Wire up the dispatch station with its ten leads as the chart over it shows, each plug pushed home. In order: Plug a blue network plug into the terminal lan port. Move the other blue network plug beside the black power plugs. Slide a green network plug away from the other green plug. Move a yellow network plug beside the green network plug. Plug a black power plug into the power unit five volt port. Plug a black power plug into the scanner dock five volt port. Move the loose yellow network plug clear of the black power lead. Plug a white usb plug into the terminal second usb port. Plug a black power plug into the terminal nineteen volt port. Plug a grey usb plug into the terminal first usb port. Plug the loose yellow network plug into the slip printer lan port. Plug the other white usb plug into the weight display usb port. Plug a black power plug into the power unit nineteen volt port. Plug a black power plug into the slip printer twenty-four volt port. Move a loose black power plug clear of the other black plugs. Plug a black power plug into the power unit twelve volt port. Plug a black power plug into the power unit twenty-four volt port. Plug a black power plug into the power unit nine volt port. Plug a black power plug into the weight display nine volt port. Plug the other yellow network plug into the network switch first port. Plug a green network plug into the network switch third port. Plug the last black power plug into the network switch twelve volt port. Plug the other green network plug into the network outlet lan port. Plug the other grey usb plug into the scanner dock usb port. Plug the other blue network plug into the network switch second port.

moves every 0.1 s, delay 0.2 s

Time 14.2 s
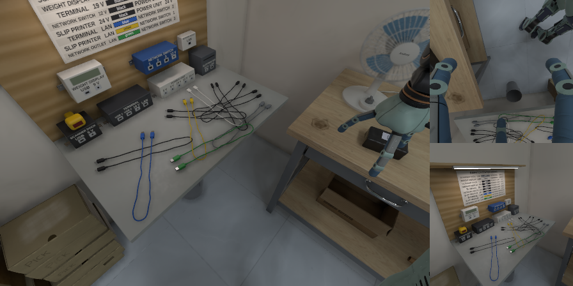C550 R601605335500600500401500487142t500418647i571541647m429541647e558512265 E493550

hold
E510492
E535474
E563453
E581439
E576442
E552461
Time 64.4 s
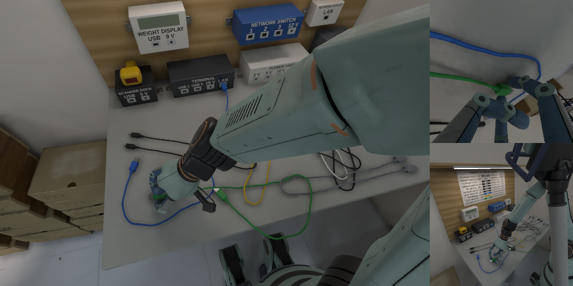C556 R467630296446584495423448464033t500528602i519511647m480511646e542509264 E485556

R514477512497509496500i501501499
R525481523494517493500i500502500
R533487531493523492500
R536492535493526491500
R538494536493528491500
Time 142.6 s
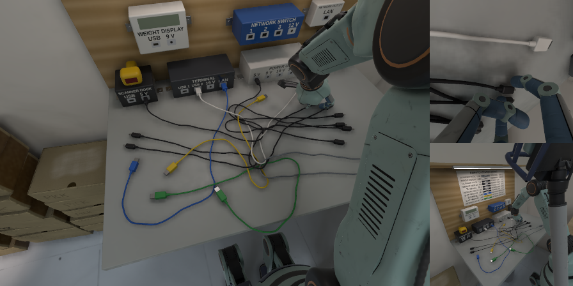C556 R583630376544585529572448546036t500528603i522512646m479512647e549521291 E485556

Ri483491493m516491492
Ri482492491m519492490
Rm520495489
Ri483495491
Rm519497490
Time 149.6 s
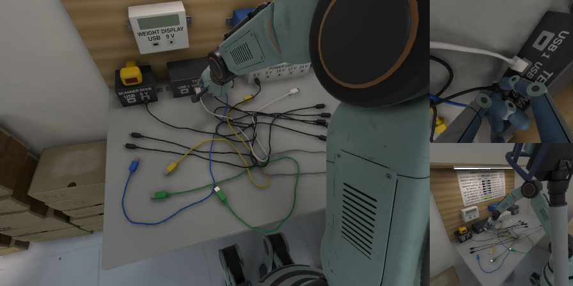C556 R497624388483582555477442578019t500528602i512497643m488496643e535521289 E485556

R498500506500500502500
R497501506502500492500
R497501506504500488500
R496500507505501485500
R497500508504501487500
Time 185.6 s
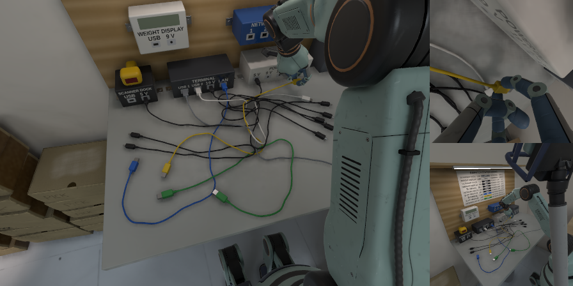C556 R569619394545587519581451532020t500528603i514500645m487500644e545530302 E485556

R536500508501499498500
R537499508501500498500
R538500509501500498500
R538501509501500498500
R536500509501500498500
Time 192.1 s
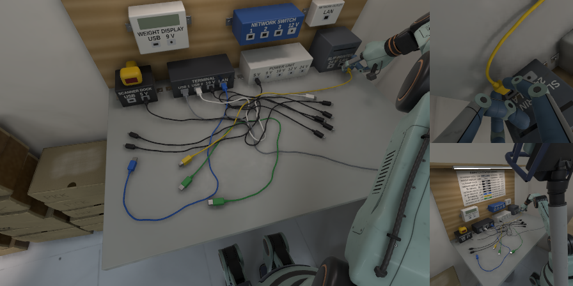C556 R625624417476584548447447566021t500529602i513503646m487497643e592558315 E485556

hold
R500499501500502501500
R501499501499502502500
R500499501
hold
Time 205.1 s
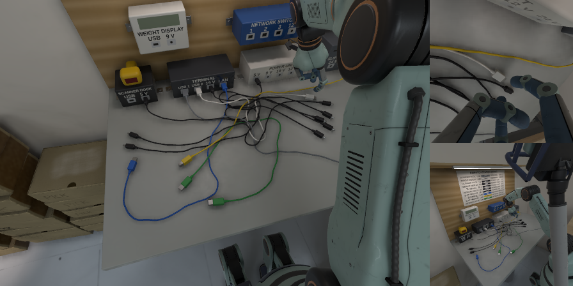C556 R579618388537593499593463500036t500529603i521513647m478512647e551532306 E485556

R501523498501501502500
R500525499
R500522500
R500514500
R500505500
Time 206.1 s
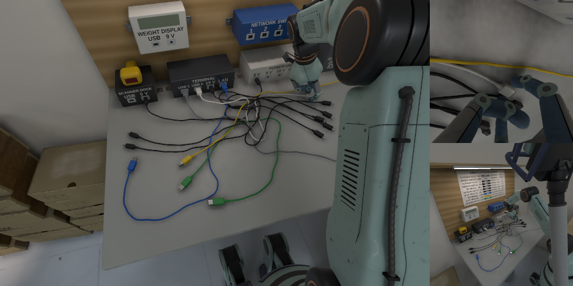C556 R580629387535594500594465498036t500529603i521513647m478512647e551535308 E485556

Ri482490491m518489491
Ri479492489m520490489
Ri480495489
Ri481499491m520492489
Ri483502492
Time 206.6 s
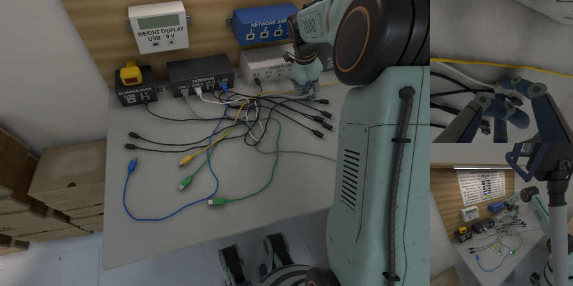C556 R580629387535594500594465498022t500529603i512500644m485506646e551535308 E485556

Ri483503493m520491489
Rt500500499m520491488
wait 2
R500491500
R500481500
R500477500
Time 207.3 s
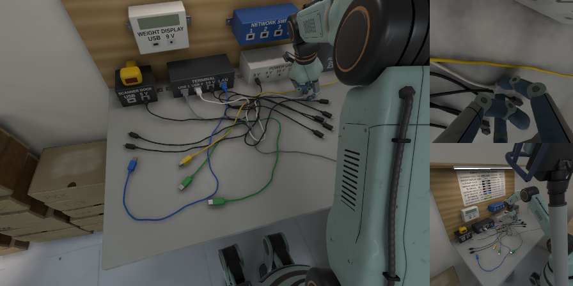C556 R580629387535594500594465499022t500529602i512499644m485506646e551535308 E485556

R500480500
R500488500
hold
R500500500
hold
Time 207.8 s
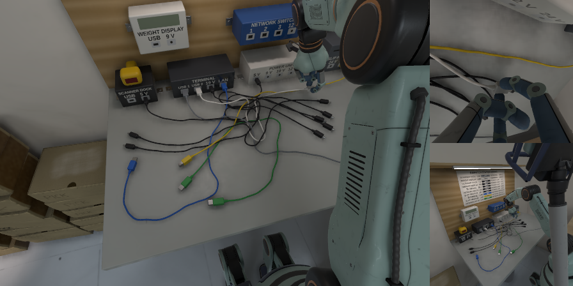C556 R580620387535594500594465498022t500529602i512499644m484505646e551532305 E485556

R499499499500499500500
R494496495500494501500
R488492490500488502500
R482487485500482502500
R478484482500478502500
R476482480500475502500
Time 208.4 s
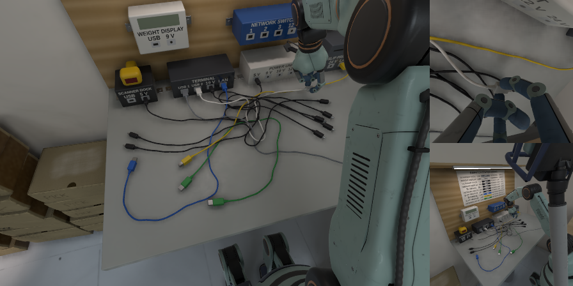C556 R577618385534594503594466507022t500529602i512499644m484505646e550529301 E485556

R476483479500474501500
R476483479501474500500
R475482479502474500500
R475482480502475499500
R475482480502474498500
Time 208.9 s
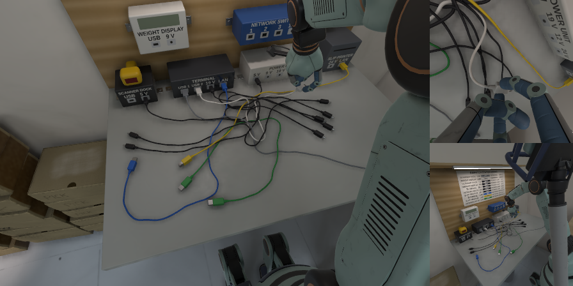C556 R564609375527594519581467548022t500529602i512499644m484505646e547516283 E485556

R475483481501474498500
R475485483501475498500
R474488487499475498500
R474491490497474498500
R474494494496474500500
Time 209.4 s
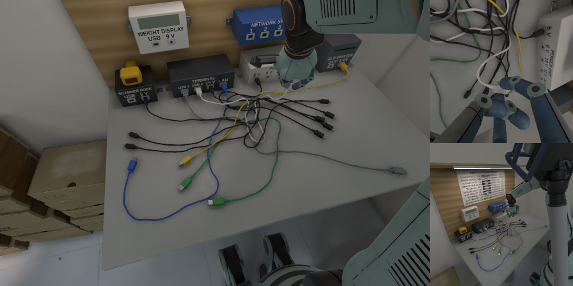C556 R550600365518592533548462579022t500529602i512499644m484505646e547509264 E485556

R474496497495474501500
R474497498495475501500
R474497498496475501500
R474497498497474502500
R473497498498473502500
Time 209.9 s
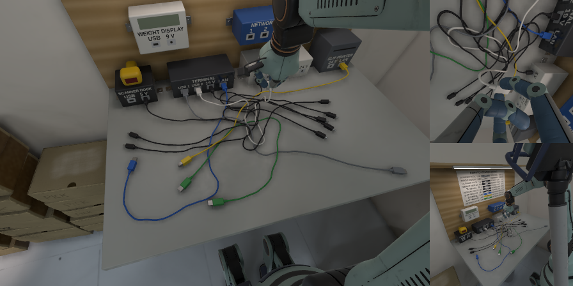C556 R535596362504595532505467594022t500529602i512499644m484505646e547508260 E485556

R474497498499474502500
R474497498500474503500
R474496498500474503500
R474496498501474503500
R473497498503473504500
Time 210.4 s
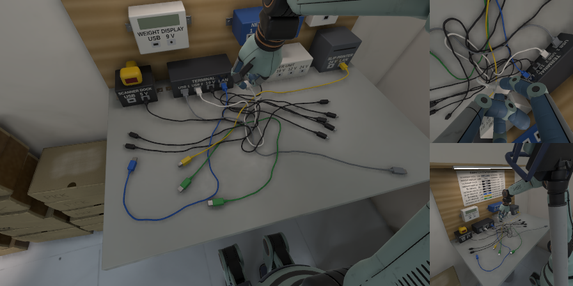C556 R520595360486595527460470586022t500529602i512499644m484505646e547509262 E485556

R472497498504474504500
R470497498504475504500
R464496499504475504500
R457496500503478503500
R451495500502482502500
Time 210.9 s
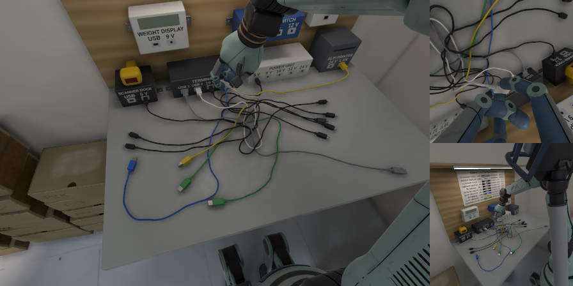C556 R505593359469593521426463557022t500529602i512499644m484505646e546510265 E485556

R451495500501487502500
R453495501501490501500
R463496501500492501500
R473498501500495501500
R486499501500498501500
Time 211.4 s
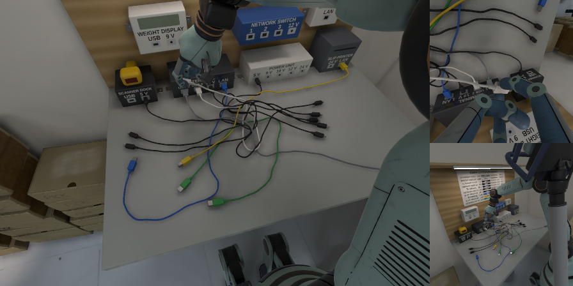C556 R479590359461591513414459530022t500529602i512499644m484505646e540513274 E485556

hold
hold
hold
hold
hold
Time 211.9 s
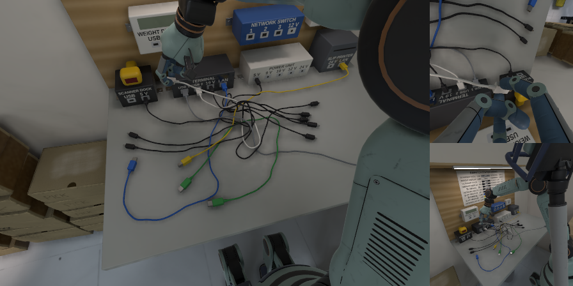C556 R472590359460591511413459526022t500529602i512499644m484505646e537515277 E485556

hold
hold
hold
hold
hold
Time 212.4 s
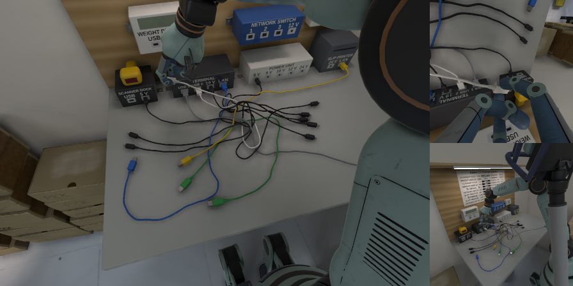C556 R472590359460591511413459526022t500529602i512499644m484505646e537515277 E485556

hold
hold
R488498499501498500500
R474497499501495499500
R460496500501493499500
R453495500502493499500
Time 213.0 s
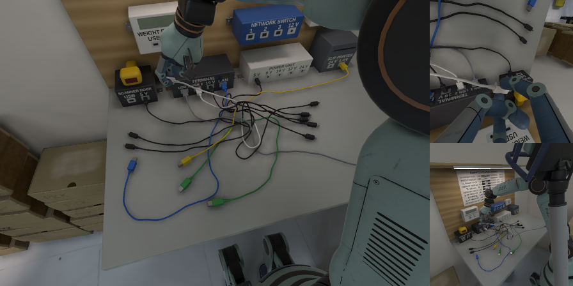C556 R472590359460591511413459526022t500529602i512499644m484505646e537515277 E485556

R454491497501499498500
R467488494499507497500
R492487495498517496500
R516489499498525496500
R524490505499529497500
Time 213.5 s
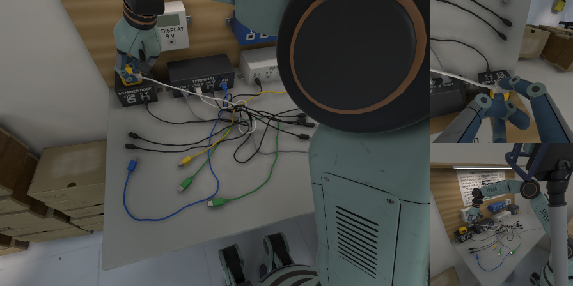C556 R450586358463592510410461519022t500529602i511499644m484504646e526520283 E485556

R520491513500529497500
R515493521500530498500
R513493526501530499500
R512493530502530500500
R510494532503530500500
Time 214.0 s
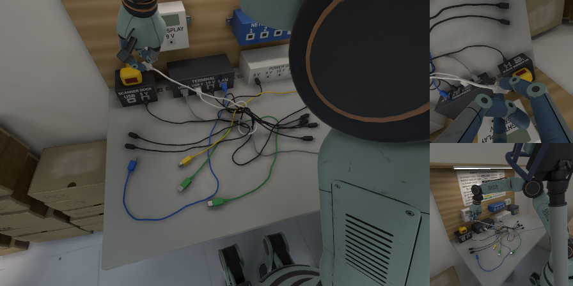C556 R457580361476594523427467560022t500529602i511499644m484504646e528519281 E485556

R507495532504528501500
R507495530504526501500
R506496523504520501500
R504497516503514501500
R501498508502507501500
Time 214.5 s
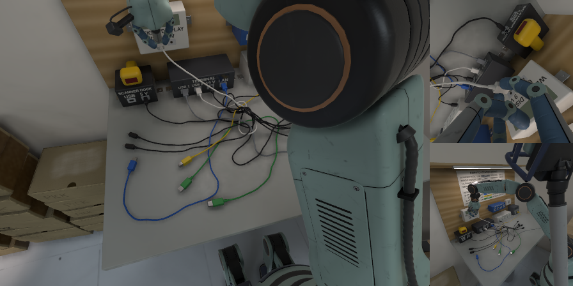C556 R463577378491593536469464588022t500529602i511499644m484504646e522525288 E485556

hold
hold
hold
hold
hold
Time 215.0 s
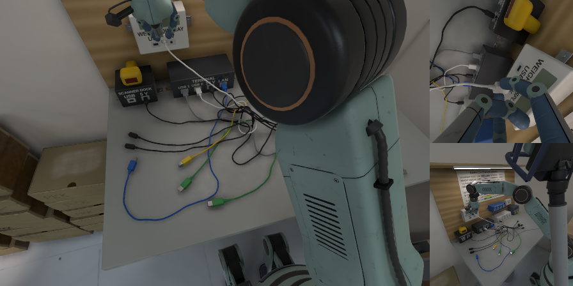C556 R465576384496592540485460591022t500529602i511499644m484504646e520527291 E485556

hold
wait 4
R495508501500501500500
R490516502499501499500
R486521503499501499500
R485522505499501499500
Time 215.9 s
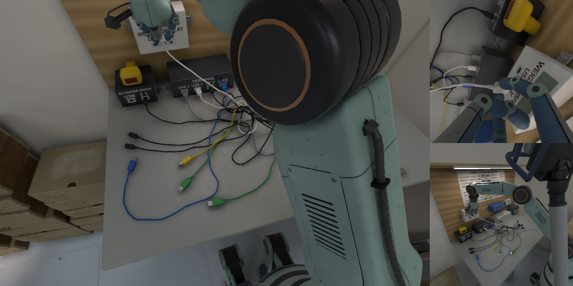C556 R463578384497592540486460591022t500529602i511499644m484505646e519528291 E485556

R488515508
R492508510
R496502507
hold
hold
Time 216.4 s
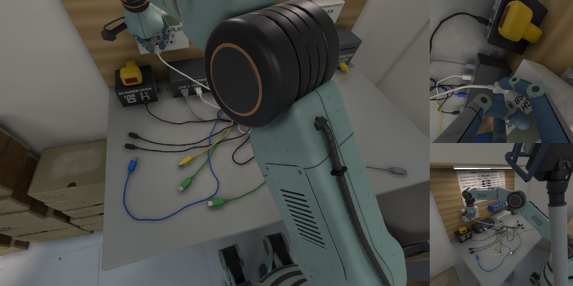C556 R458586388499592538486462591022t500529602i511499644m484505646e513535296 E485556

hold
R500500501501501500500
R499500502
R498500503
R498500503
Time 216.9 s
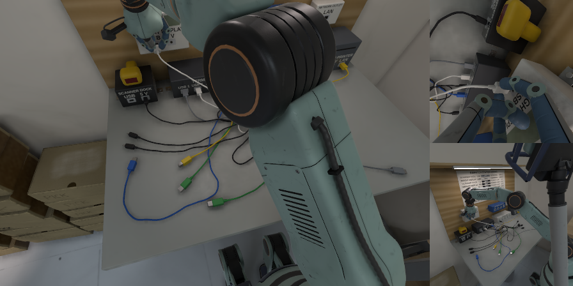C556 R457586389499592539487461591022t500529602i511499644m484505646e513536296 E485556

R499500503
R500500503
R499501504
R499501504
R500501503505498501500
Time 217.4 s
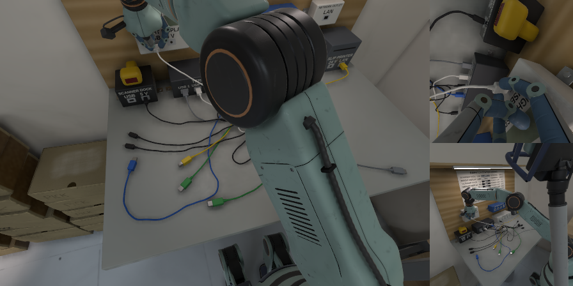C556 R457586390499592539487461591022t500529602i511498643m484504646e512537298 E485556

R500501502510495502500
R501502500512494503500
R501502500513494503500
R501502500513494502500
R500501501511494502500
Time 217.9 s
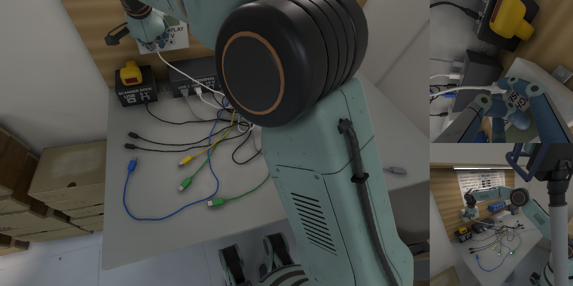C556 R457586391493586551482448584022t500529602i511496643m483502645e516531293 E485556

R499501502505497501500
R499500503498501500500
hold
hold
hold
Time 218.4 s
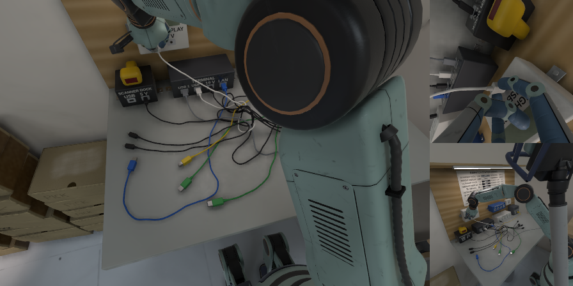C556 R457586391489581558479441578022t500529602i511496642m483501645e520526288 E485556

R499501502
hold
hold
R499499503
R498499504
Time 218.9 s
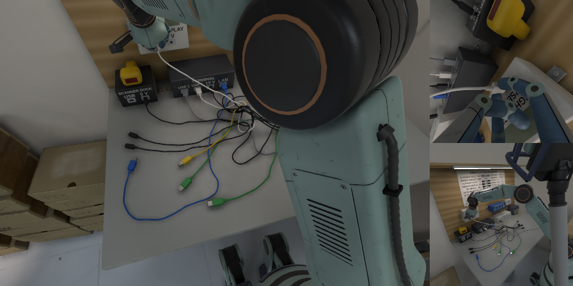C556 R457586391489581558479441578022t500529602i511496642m483501645e520526289 E485556

R498502505
R498503506
R498501507
R498499507
R499502505
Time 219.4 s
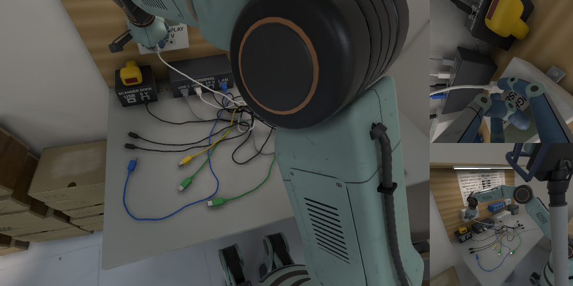C556 R456586392489581558479441578022t500529602i510496642m483498644e519527290 E485556

R499504504
hold
R499503504
hold
hold
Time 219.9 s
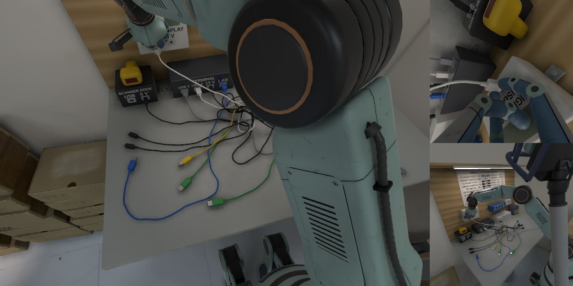C556 R456586393489581558479441578021t500529602i511497643m484496643e519527290 E485556

R500502501
R500502498
hold
R500501500
hold
hold
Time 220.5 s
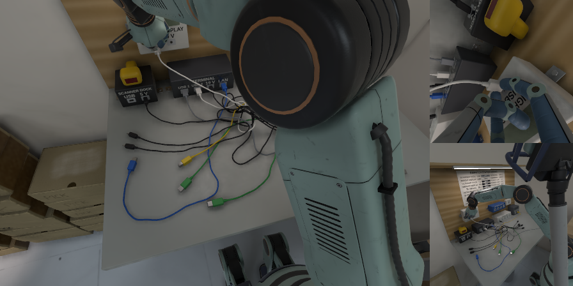C556 R456586392489581558479441578021t500529602i511500644m485498644e519527289 E485556

R500501499
R501501496
R502501490
R504501483499499500500
R505502477496494498500
R506504475492490497500
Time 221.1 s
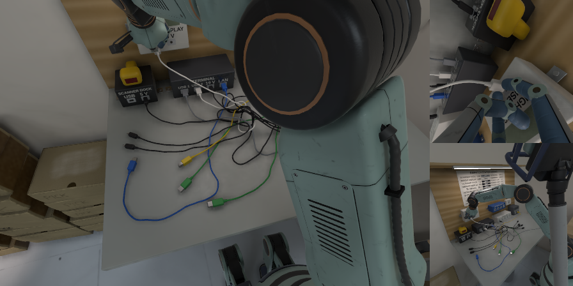C556 R457587390489581558479441578021t500529602i511503645m486501645e520525287 E485556

R506507474490487496500
R506508474490485496500
R505509475491484497500
R504510477491483497500
R502511480493483497500
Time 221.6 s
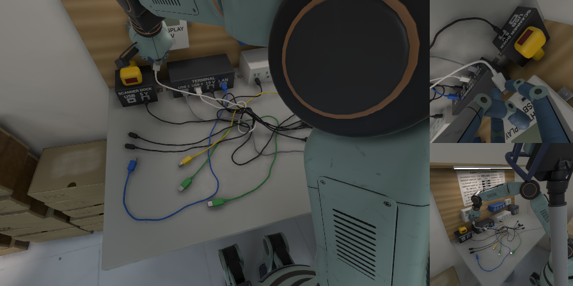C556 R460590376484588545461453579012t500529602i505506643m498496637e526520282 E485556

R501514482494482498500
R500515485496481498500
R500515487498481499500t500499499
R499515487498481499500
R498515488499481500500
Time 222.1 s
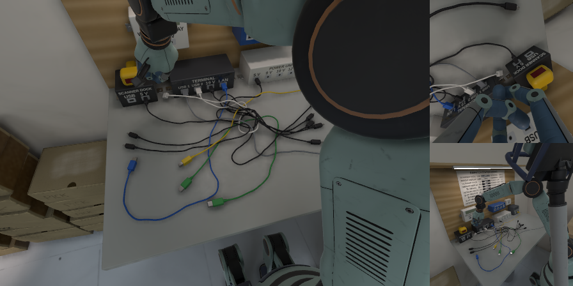C556 R461596365477593528435463566012t500529602i500507641m504494633e529518281 E485556

R498516488499481500500t500500501
R499516488499481500500
R498515488500481501500
R498516488500481502500
R499516488500481502500
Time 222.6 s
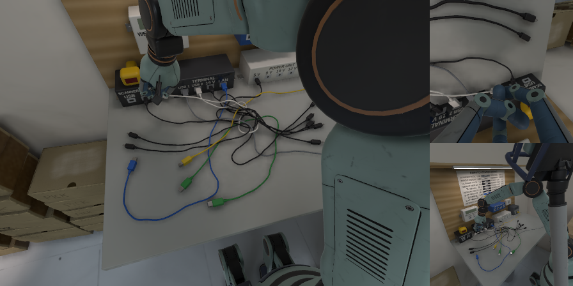C556 R460605358469594517415465540012t500528602i500507641m504494633e530518281 E485556

R499516488500481502500
R498516489500483501500t500500499
R497517490500484501500
R497517491500485501500
R497517492500486501500
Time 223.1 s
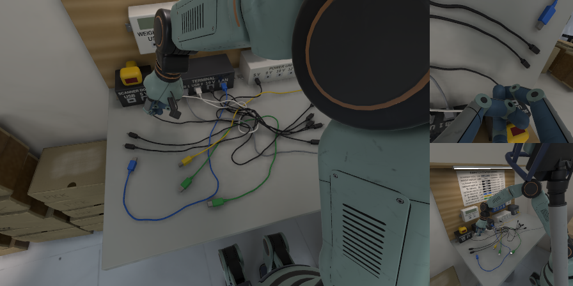C556 R459614351463593505408462509012t500528602i500507641m504494633e529520283 E485556

R497517492500488501500t500500501
R497515493500490500500
R498509496500494500500
hold
hold
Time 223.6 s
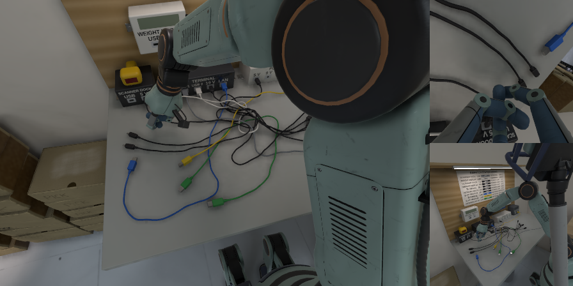C556 R457623346462592496409461486012t500528602i500507641m504494633e527522287 E485556

hold
Rt500500499i512500506m495507508
Ri518504505m483513512
Ri517503504
Ri513504501m485511506
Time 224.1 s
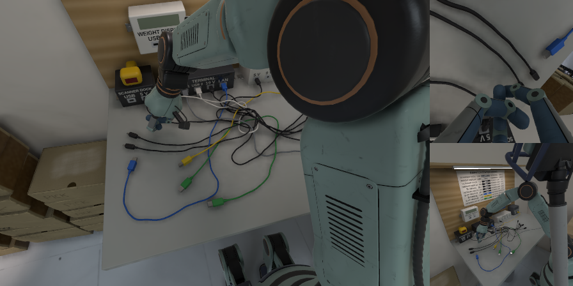C556 R457623346461592496409461484012t500528602i505508644m502496636e526523287 E485556

Rt500500501m487509504
hold
hold
Rm497501500
hold
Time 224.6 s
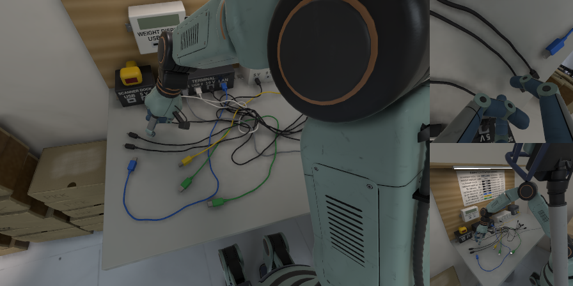C556 R457623346461592496409461484034t500528602i521512646m480512647e526523287 E485556

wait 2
R501490500
R504480501500502500500
R515476506500509499500
R527479511499516498500
R537484515499522498500
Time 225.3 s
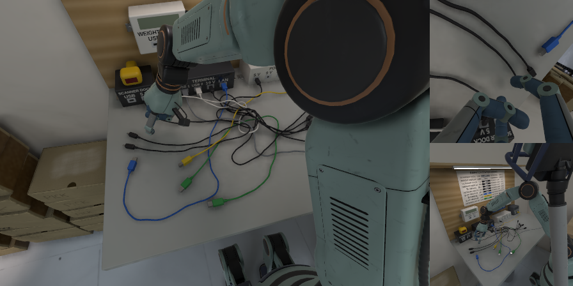C556 R458619346461592496409461485036t500528602i522512647m479512647e528521286 E485556

R541489518499525499500
R540492517499525499500
R536493515499523499500
R528495512500518500500
R519497508500512500500
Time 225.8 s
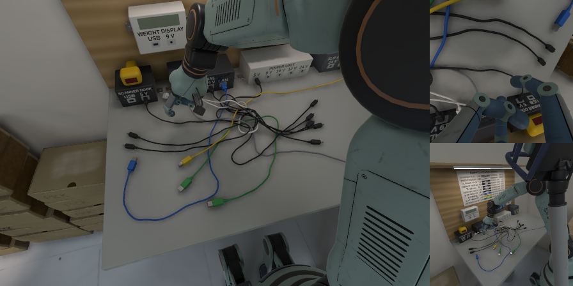C556 R477611354464593509410463522036t500528602i522512647m479512647e536516279 E485556

R510498504500506500500
hold
hold
hold
hold
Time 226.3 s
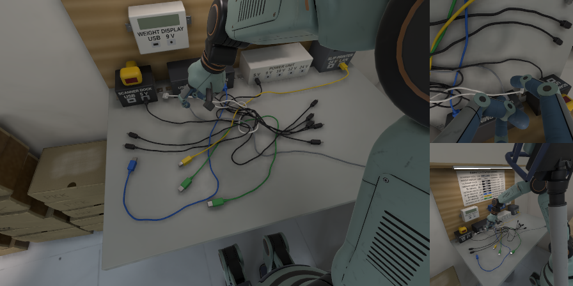C556 R486609358466593516416462540036t500528602i522512647m479512647e540514276 E485556

R501500487501498499500
R502500473501496498500
R503499458502494497500
R503500448502492496500
R499502447502487493500
R492505460503483491500
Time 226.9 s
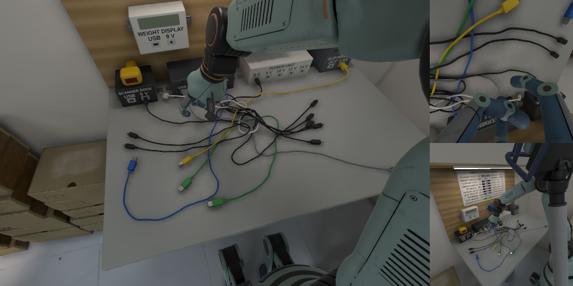C556 R487609348468593516413464535036t500528602i522512647m479512647e542511268 E485556

R483507498503483491500
R476509536502485493500
R475510557501488494500
R477509559501490496500
R478508559501491497500
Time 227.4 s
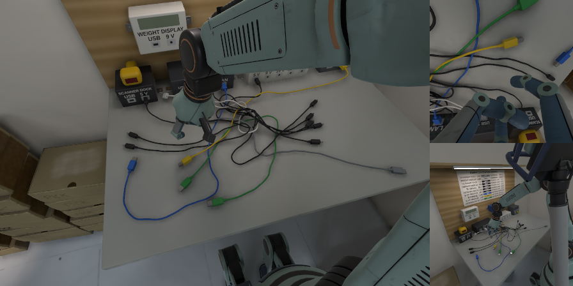C556 R481612339477596514403475508036t500528602i522512647m479512647e541511268 E485556

R478508559501491496500
R479508558502492496500
R481507553502493497500
R485505542502494498500
R490504528502496499500
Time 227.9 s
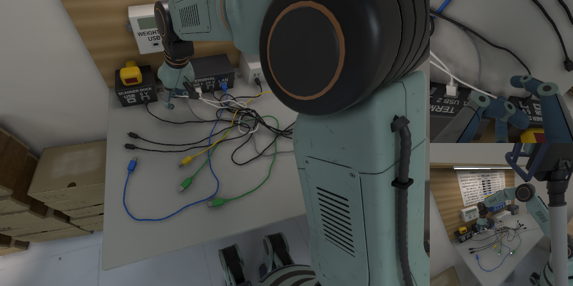C556 R469617370483598511402484490036t500528602i522512647m479512647e524528293 E485556

R495502514501498500500
hold
R500499501
hold
hold
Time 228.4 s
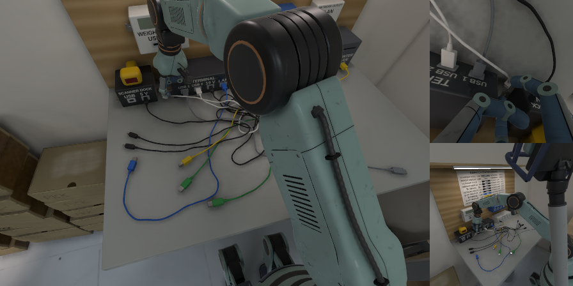C556 R464618383485598511402486483036t500528602i522512647m479512647e518539303 E485556

R499509500
R499518499
R499521499
R499519499
R501513496
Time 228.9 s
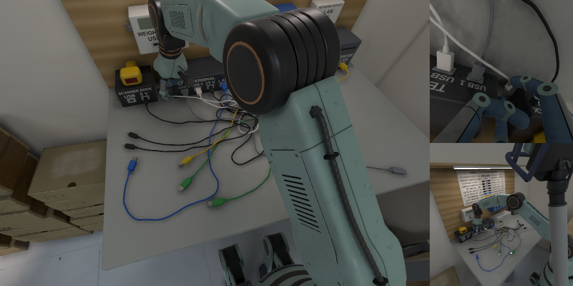C556 R464622383484598511402486484036t500528602i522512647m479512647e518540304 E485556

R502508491
R503503488
R503501487
R502500492
R500500497500499500500
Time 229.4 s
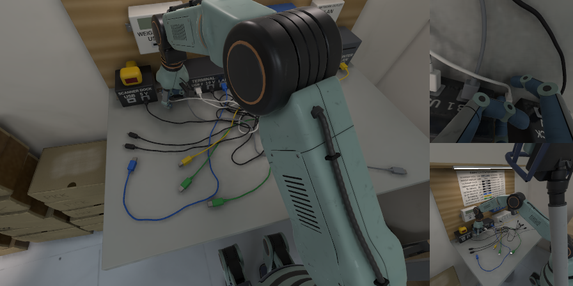C556 R464628381484598511402486484036t500528602i522512647m479512647e518539303 E485556

R500500500
hold
hold
Ri498499500m502499500
Ri490494501m510495501
